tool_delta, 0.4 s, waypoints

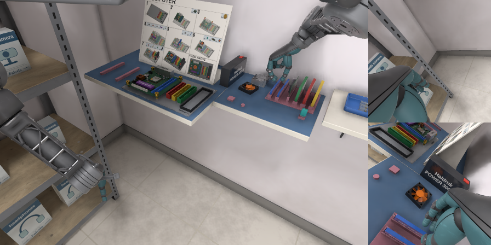R 366 421 775, 16 98 -12, -80 20 57, 13, tips 15 33 124, 24 61 126, 6 61 125, -10 40 66. L -307 732 498, 0 100 -1, 34 -1 -94, 96, tips 15 12 123, 21 -106 124, 4 -106 125, -13 -107 122. Camera 1364, 0 64 77, 100 0 0

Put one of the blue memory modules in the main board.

R499506524500500500501t500500500i500500500m500500500r500500499 L500500500
